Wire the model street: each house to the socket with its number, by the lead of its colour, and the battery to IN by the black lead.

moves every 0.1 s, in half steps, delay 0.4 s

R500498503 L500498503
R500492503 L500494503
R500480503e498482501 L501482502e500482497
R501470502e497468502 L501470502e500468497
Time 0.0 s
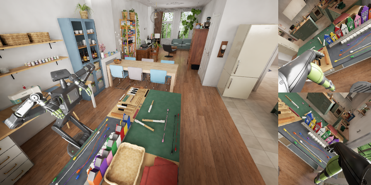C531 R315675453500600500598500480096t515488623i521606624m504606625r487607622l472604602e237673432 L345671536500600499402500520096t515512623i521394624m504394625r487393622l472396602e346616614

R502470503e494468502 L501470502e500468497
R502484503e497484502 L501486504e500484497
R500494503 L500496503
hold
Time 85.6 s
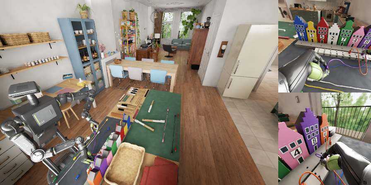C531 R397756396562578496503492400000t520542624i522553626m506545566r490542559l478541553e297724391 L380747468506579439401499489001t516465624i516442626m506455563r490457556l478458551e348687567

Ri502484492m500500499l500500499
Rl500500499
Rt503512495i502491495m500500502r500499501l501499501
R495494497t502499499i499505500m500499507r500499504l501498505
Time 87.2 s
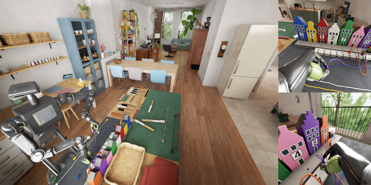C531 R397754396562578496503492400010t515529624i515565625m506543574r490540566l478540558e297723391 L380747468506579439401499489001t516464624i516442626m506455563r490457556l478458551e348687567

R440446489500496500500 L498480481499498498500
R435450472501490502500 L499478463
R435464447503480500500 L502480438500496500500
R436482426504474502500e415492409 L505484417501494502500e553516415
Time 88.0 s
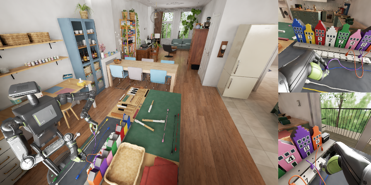C531 R380740391562579501511493401009t515529624i515564625m506543574r490540566l478539560e286724375 L380742461508579439401500487001t515464624i516442626m506455563r490457556l478458551e353689561

R445502401504462502500e392436438 L505492384500492500500t501487496i502513495e515514371
R445502401504462502500e405428450 L506494385500492500500t502484494i503516494e505510374
R446502403504464502500e421426461 L510494387499492498500t502482493i503518493e494506377
R449504410504466502500 L514492389499492498500t502480492i503520492e485504382
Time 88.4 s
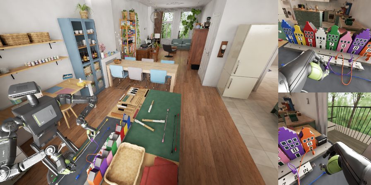C531 R368740371558579518535496407009t515529624i515564625m506543574r490540566l478539560e263718355 L383741437511579440402500481001t515464624i516442626m506455563r490457556l478458551e363693536

R459500425503472500500 L530492400500492500500t502478491i504522490e481498395
R468498444502478499500 L547496412t503476490i505525489e478494408
R481498469502486499500 L564502429499498498500e477494426
R490496487500492500500 L569508445i504524489e476496437
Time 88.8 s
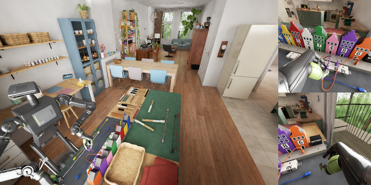C531 R356742350549580535560499420009t515529624i515564625m506543574r490540566l478539560e242703343 L385740411515579441403500475000t515464624i516442626m506455563r490457556l478458551e365695509

R497496500 L561520464t503478491i504523490e477504452
L547534478e478512459
R498498504 L527542492t502480492i503521491e480518472
L510542500t503481493e485518481
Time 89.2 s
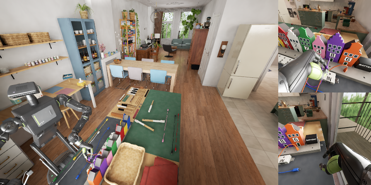C531 R349742336543579544572500430009t515529624i515564625m506543574r490540566l478539560e236695341 L395740391517579442404500472000t515464624i516442625m506455563r490457556l478458551e361694489

L502534503t504484495i499517493e487518490
L501522504t506491497i495511496m500499499r500500499
Lt507493498i496508497
L498502504500498500500t503492498i500510497
